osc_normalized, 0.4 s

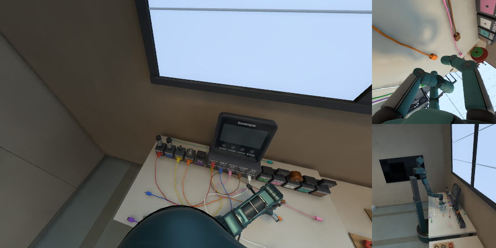R 184 -468 67, -20 -62 -76, -23 -72 65, 37, tips 0 30 106, 22 13 153, -22 13 153. Base. Head -8 45. Camera 110 -12 848, 70 -10 -71, -14 -99 0

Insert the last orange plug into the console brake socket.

[-0.128, -0.195, -0.043, 0.005, 0.007, -0.184, 0.49, 0.000, 0.000, 0.000, 0.000, 0.000, 0.000, 0.000, 0.000, 0.000, 0.000, 0.000, 0.000, 0.000, 0.000]
